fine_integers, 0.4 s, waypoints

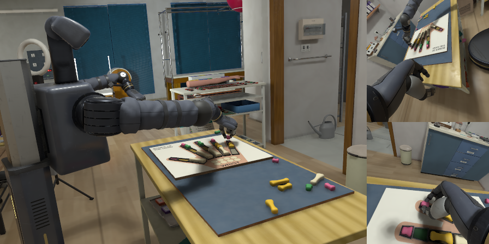R 759 -37 54, 23 29 -93, 79 -61 0, 3, tips 16 33 124, 16 58 126, 7 44 63, -10 42 56, -22 42 51. L 520 410 162, 0 0 -100, -24 97 0, 20, tips 15 -23 125, 15 -71 126, 7 -44 74, -10 -41 66, -21 -39 60. Base. Camera -249 -1002 463, 59 77 -23, 78 -62 -8
75924,-3747,5390,-26321,-12911,-5144,302,1556,3341,12400,1622,5837,12561,673,4448,6346,-1032,4189,5589,-2178,4183,5098,51991,41025,16206,-3853,31158,18,1978,1470,-2254,12453,1505,-7101,12596,670,-4362,7355,-987,-4051,6598,-2114,-3878,5982,0,0,0

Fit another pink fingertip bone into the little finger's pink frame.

75911,-3864,3926,-26451,-12763,-5186,0,1628,4437,12059,1757,4748,12190,670,4453,6342,-1056,4210,5573,-2131,4184,5084,51937,41050,16156,-3852,31160,22,1964,1490,-2215,12452,1429,-7153,12584,665,-4322,7325,-995,-4116,6474,-2089,-3867,5975,-2,0,4
